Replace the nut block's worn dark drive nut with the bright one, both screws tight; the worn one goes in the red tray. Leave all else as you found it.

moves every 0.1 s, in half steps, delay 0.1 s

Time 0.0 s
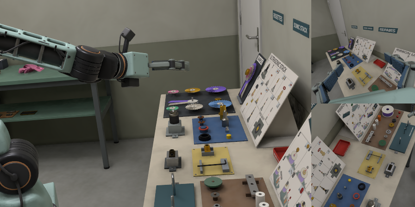C519 R501572515566528570575481437138e373525449

hold
B500502500
B502507500
B504514500
B505521500
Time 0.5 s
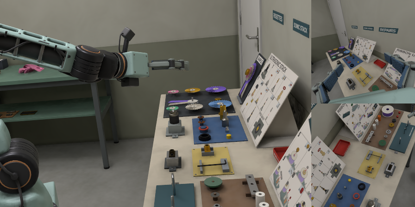C519 R501572516566528570575481437138e373525450

B506527500
B507530500
B509533500
B509534501
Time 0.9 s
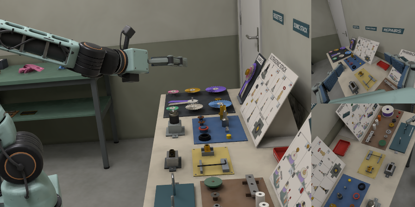C519 R500572529566528570575481437138e373525461

B508533501
B507531500
B506527500
B505521500
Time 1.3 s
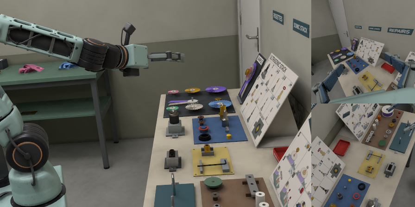C519 R500572545566529570575481437138e372525479

B504515500
B503508500
hold
hold
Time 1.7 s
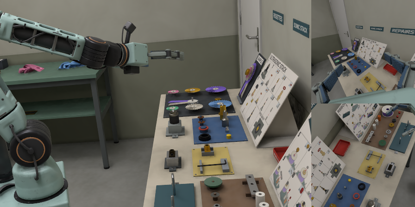C519 R500572549566529570575481437138e373525483

hold
hold
hold
hold
R503502503493496496500
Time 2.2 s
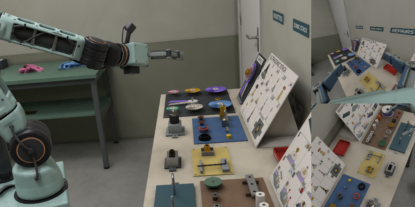C519 R500572549566528570575481437138e373525483

R510506507483490488500
R518512510470484482500e534490498
R525518514459476475500e548486494
R533526516448468465500e561484500
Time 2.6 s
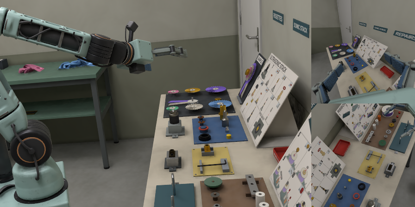C519 R504575551561535571578459453138e380522483

R541536517438462458500e570482509
R549546517427454451500e581484516
R556556515420446446500e588488527
R554578508414438447500e591492538
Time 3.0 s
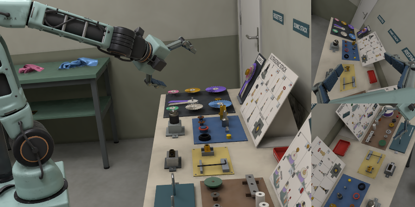C519 R512583555554549568566425502138e392520485

R543614490414436459500
R531630468430448477500
R524616455455464490500
R518598453470472495500e566510522
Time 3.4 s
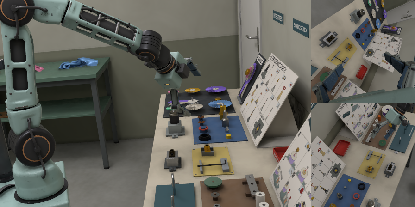C519 R521607551543572554531432566138e412519494

R516590453476474497500e564512509
R511580455481476501500e560514502
R505570464485478502500e555514498
R502556471489482501500e546512493
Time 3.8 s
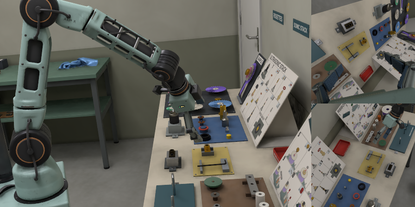C519 R524626541533581549515444582138e426522497

R501544475494486500500e536510492
R501532482496488501500e528510492
R499520489
R499508496
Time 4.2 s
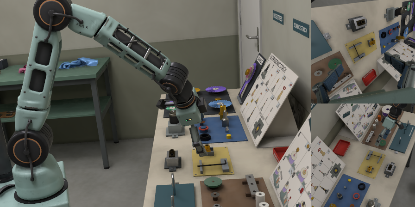C519 R525635536528583548506448585138e435524496

R498502499500500500500
R500500500
hold
R500500500500500500460
R511516505500498500460
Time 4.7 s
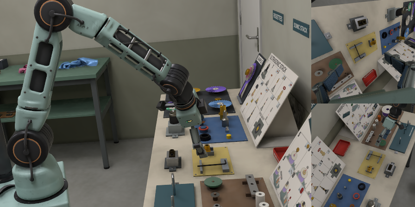C519 R525635536528583548506448585138e435524495

R528538513500498500460
R533566514500496500460
R528582513500494500460
R517574507500494500460
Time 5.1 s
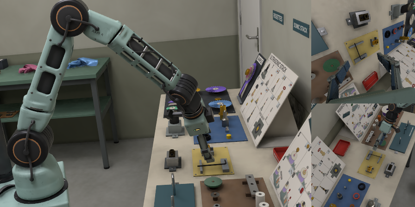C519 R530645539526583549504449586094e444528496

R507552504500498500460
R500528500501500498460
R498510499501500498469
hold
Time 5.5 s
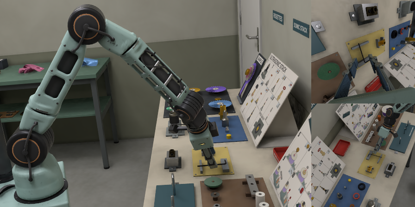C519 R531655539525583549502448586028e454534495

hold
R504512507500500500486
R507524517
R509528519
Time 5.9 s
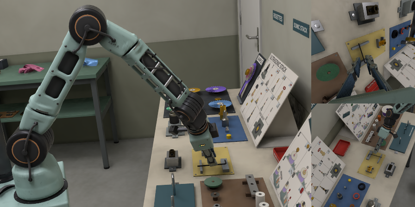C519 R532657540526583549502448586015e454534495

R507524517
R507520512
R504514507
R503508503
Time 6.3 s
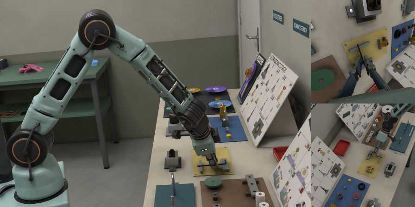C519 R533662544525583549502449586012e459538496

R501502498
hold
hold
hold
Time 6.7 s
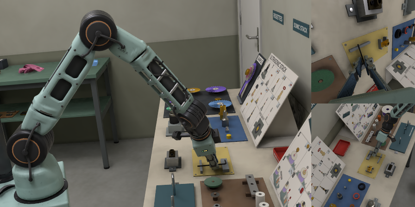C519 R534663544526583549502448586012e460538496

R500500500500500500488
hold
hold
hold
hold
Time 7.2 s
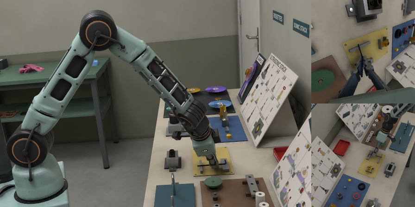C519 R534663544526583549502448586004e460538496

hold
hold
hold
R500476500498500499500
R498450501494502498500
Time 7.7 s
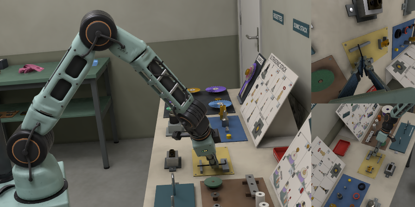C519 R533662544526583549502449586003e460538496

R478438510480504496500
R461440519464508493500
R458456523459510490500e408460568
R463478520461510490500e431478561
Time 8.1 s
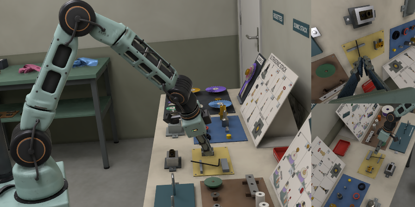C519 R527649547532590530504467594000e441528508

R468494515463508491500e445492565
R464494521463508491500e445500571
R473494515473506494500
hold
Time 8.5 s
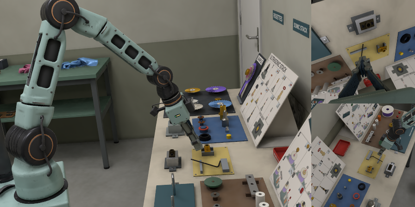C519 R520647551538592508508488599000e432527518

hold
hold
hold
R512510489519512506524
